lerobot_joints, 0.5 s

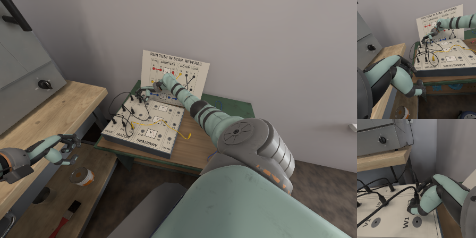R joints 45 40 -4 46 123 -84 8, 606 -306 101, -17 79 -59, 98 20 -1, 11, tips 14 23 91, 14 56 91, 6 36 62. L joints 49 39 -32 125 87 -91 76, 416 19 225, -25 -40 -88, -85 53 0, 11, tips 14 -22 90, 14 -57 92, 6 -36 62. Torso joints 216. Base. Head -46 46. Camera 130 -59 607, 36 -50 -79, -71 -69 12
{"right_j1.pos": 44.5, "right_j2.pos": 39.6, "right_j3.pos": -4.2, "right_j4.pos": 46.3, "right_j5.pos": 122.9, "right_j6.pos": -84.2, "right_j7.pos": 7.8, "right_grip.pos": 14, "right_thumb_x.pos": 14.2, "right_thumb_y.pos": 22.7, "right_thumb_z.pos": 91.0, "right_index_x.pos": 14.3, "right_index_y.pos": 56.4, "right_index_z.pos": 91.5, "right_middle_x.pos": 5.6, "right_middle_y.pos": 36.4, "right_middle_z.pos": 61.8, "left_j1.pos": 48.5, "left_j2.pos": 38.9, "left_j3.pos": -32.2, "left_j4.pos": 125.2, "left_j5.pos": 86.9, "left_j6.pos": -90.9, "left_j7.pos": 75.8, "left_grip.pos": 14, "left_thumb_x.pos": 14.1, "left_thumb_y.pos": -22.5, "left_thumb_z.pos": 90.3, "left_index_x.pos": 14.3, "left_index_y.pos": -56.5, "left_index_z.pos": 91.5, "left_middle_x.pos": 5.5, "left_middle_y.pos": -36.5, "left_middle_z.pos": 62.5, "t1.pos": 216.5, "forward.pos": 0.0, "left.pos": 0.0, "turn_left.pos": 0.0, "pan.pos": -46.4, "tilt.pos": 46.0}

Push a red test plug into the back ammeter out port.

{"right_j1.pos": 44.1, "right_j2.pos": 49.3, "right_j3.pos": -4.9, "right_j4.pos": 55.4, "right_j5.pos": 129.5, "right_j6.pos": -100.4, "right_j7.pos": 11.6, "right_grip.pos": 14, "right_thumb_x.pos": 14.2, "right_thumb_y.pos": 22.6, "right_thumb_z.pos": 90.9, "right_index_x.pos": 14.0, "right_index_y.pos": 56.2, "right_index_z.pos": 91.4, "right_middle_x.pos": 5.6, "right_middle_y.pos": 36.9, "right_middle_z.pos": 61.4, "left_j1.pos": 48.5, "left_j2.pos": 38.9, "left_j3.pos": -32.2, "left_j4.pos": 125.2, "left_j5.pos": 86.9, "left_j6.pos": -90.9, "left_j7.pos": 75.8, "left_grip.pos": 14, "left_thumb_x.pos": 14.5, "left_thumb_y.pos": -22.1, "left_thumb_z.pos": 90.0, "left_index_x.pos": 13.9, "left_index_y.pos": -56.4, "left_index_z.pos": 91.5, "left_middle_x.pos": 5.5, "left_middle_y.pos": -36.5, "left_middle_z.pos": 62.6, "t1.pos": 216.5, "forward.pos": 0.0, "left.pos": 0.0, "turn_left.pos": 0.0, "pan.pos": -46.3, "tilt.pos": 45.9}
